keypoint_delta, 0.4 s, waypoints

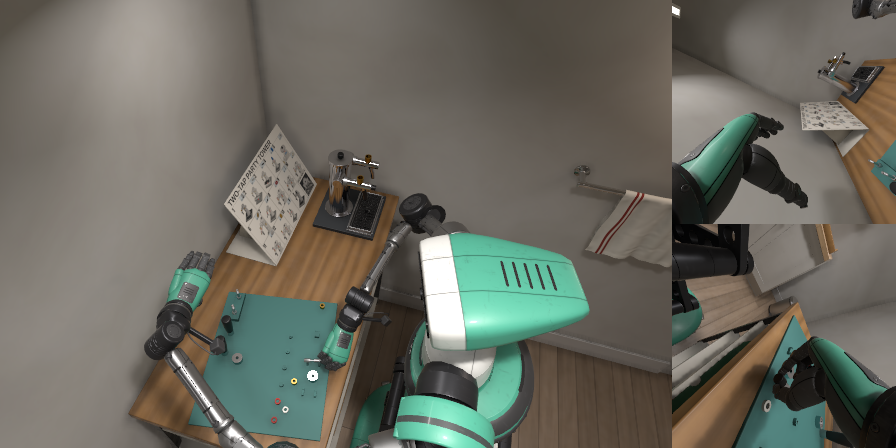R 0 1264 551, -43 90 5, -11 0 -99, 4, tips 15 32 124, 17 59 125, 6 44 70, -10 40 62, -21 40 56. L -310 922 592, -25 76 60, -39 49 -78, 96, tips 15 12 123, 21 -106 124, 4 -106 125, -13 -107 122, -28 -104 102. Base. Camera 2084, 1 76 65, 100 -2 0

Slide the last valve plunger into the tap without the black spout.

R500489500499501496500501505t502514495i502487495m500500496r500500496l500501497 L500500500 B500500500
